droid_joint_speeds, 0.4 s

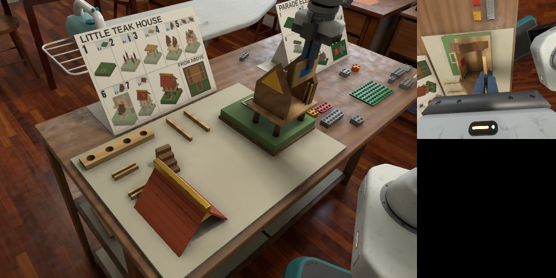R joints 29 0 119 0 61 -94, 394 -184 263, 0 1 -100, -91 42 0, 5. Torso joints 464. Base. Camera 346 620 651, 27 -71 -66, -92 -40 5

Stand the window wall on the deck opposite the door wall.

[0.00, 0.04, 0.07, 0.00, -0.11, 0.00, 1.00, 0.000, 0.000, 0.000, 0.000]
